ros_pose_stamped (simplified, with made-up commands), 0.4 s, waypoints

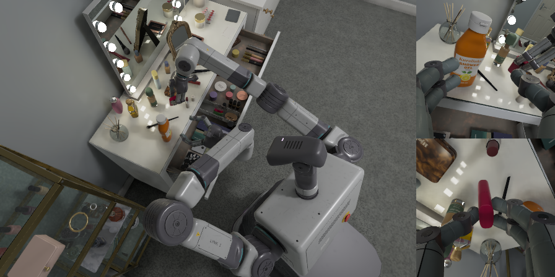R 832 42 875, 16 28 -95, -96 25 -9, 10, tips 0 -14 144, 12 14 146, -12 14 146. L 664 100 912, 92 30 -24, 36 -88 30, 61, tips 0 40 145, 12 -39 146, -12 -39 147. Camera 346 321 1727, 26 -28 -92, -69 -72 2
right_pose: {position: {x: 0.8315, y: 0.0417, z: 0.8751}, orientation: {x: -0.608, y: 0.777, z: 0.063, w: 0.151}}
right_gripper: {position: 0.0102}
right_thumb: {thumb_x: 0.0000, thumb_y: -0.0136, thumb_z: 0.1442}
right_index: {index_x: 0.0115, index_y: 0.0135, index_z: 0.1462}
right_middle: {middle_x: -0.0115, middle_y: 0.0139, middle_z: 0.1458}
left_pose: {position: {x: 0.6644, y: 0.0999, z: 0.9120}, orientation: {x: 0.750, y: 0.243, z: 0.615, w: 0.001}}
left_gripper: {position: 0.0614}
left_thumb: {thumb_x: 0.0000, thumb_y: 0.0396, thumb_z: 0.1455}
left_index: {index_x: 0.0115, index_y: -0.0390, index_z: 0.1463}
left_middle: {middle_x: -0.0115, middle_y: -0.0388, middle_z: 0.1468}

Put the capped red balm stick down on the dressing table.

right_pose: {position: {x: 0.8367, y: 0.0385, z: 0.8456}, orientation: {x: -0.496, y: 0.855, z: 0.077, w: 0.132}}
right_gripper: {position: 0.0000}
right_thumb: {thumb_x: 0.0000, thumb_y: 0.0129, thumb_z: 0.1295}
right_index: {index_x: 0.0115, index_y: -0.0093, index_z: 0.1354}
right_middle: {middle_x: -0.0115, middle_y: -0.0079, middle_z: 0.1357}
left_pose: {position: {x: 0.6646, y: 0.0995, z: 0.9116}, orientation: {x: 0.750, y: 0.242, z: 0.616, w: 0.000}}
left_gripper: {position: 0.0619}
left_thumb: {thumb_x: 0.0000, thumb_y: 0.0399, thumb_z: 0.1455}
left_index: {index_x: 0.0115, index_y: -0.0394, index_z: 0.1463}
left_middle: {middle_x: -0.0115, middle_y: -0.0386, middle_z: 0.1468}
